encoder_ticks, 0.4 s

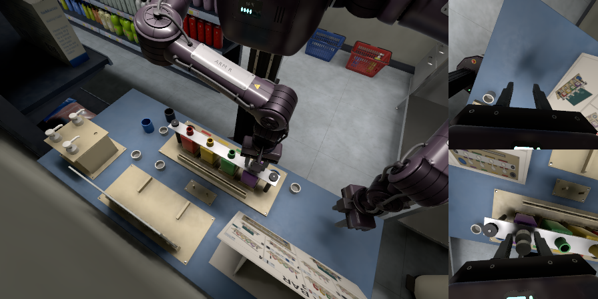R joints 76 -9 -103 77 -77 -11 168, 364 124 134, 0 0 -100, 17 -99 0, 45. L joints 79 73 -111 95 -59 -6 36, 404 418 97, 0 -1 -100, 97 26 0, 41. Torso joints 890. Base. Camera 703 129 719, -51 -18 -84, -39 92 4
2917,1940,878,2929,1174,1925,3955,45,2950,2876,784,3127,1379,1985,2460,41,890,0,0,2048

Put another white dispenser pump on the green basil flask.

3016,1945,882,2997,1163,2008,3976,45,2950,2876,783,3127,1380,1985,2459,41,890,0,0,2048
